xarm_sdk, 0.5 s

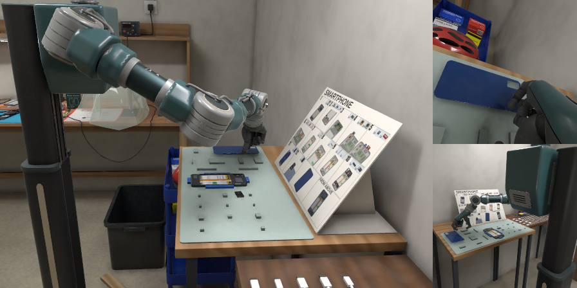R 515 137 879, -9 -2 -100, 36 93 -5, 34, tips 15 13 109, 15 80 111, 6 44 74, -9 40 66, -21 39 59. Base. Camera 308 -979 1306, 9 94 -33, 100 -8 2
arm.set_servo_cartesian([515.3, 137.2, 879.5, -177.0, -4.6, 158.8])
arm.set_gripper_position(297)
arm.move_thumb(15.2, 13.3, 109.5)
arm.move_index(15.2, 80.1, 110.6)
arm.move_middle(6.3, 43.6, 74.2)
arm.move_ring(-9.4, 40.0, 65.8)
arm.move_little(-21.2, 38.6, 59.5)
base.move(0.0, 0.0, 0.0)

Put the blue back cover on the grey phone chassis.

arm.set_servo_cartesian([541.7, 195.2, 867.7, -180.2, -3.2, 180.2])
arm.set_gripper_position(300)
arm.move_thumb(15.6, 12.9, 109.6)
arm.move_index(15.1, 80.3, 110.6)
arm.move_middle(6.4, 43.6, 74.3)
arm.move_little(-21.0, 38.6, 59.5)
